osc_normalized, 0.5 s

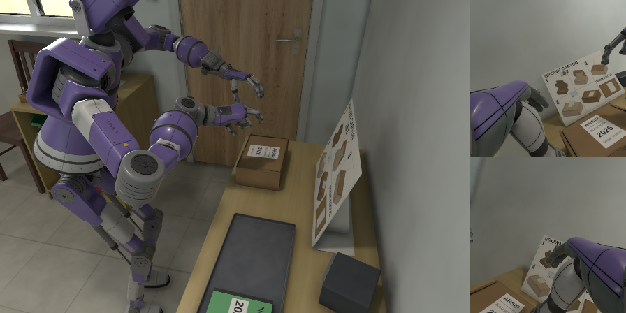R 488 -39 241, 49 37 -79, 85 1 53, 80, tips 15 -1 124, 24 94 125, 7 94 125, -10 40 66. L 501 210 219, 37 -41 -83, -81 29 -50, 80, tips 15 0 125, 21 -94 125, 4 -94 125, -12 -95 122. Base. Camera 462 -975 774, -1 82 -57, 100 1 0

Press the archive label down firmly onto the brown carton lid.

done
